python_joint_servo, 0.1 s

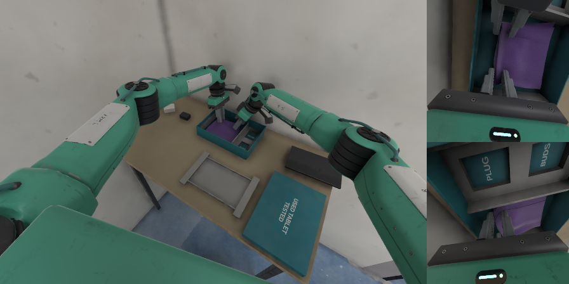R joints 78 -2 -90 40 -82 65 -34, 750 101 832, 2 38 -92, -95 29 10, 16. L joints 81 15 -93 36 103 -84 -88, 773 184 833, -17 -20 -97, -95 30 10, 16. Torso joints 612. Base. Head 17 48. Camera 133 24 1401, 64 20 -75, 29 -96 0
right.servo_j([1.360, -0.039, -1.570, 0.702, -1.424, 1.140, -0.586])
right.gripper.move(0.016)
left.servo_j([1.409, 0.266, -1.630, 0.628, 1.804, -1.470, -1.531])
left.gripper.move(0.016)
torso.move(0.612)
base.move(0.000, 0.000, 0.000)
head.move(0.299, 0.836)

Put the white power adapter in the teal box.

right.servo_j([1.377, -0.030, -1.574, 0.729, -1.430, 1.145, -0.565])
right.gripper.move(0.019)
left.servo_j([1.421, 0.282, -1.622, 0.660, 1.802, -1.471, -1.517])
left.gripper.move(0.019)
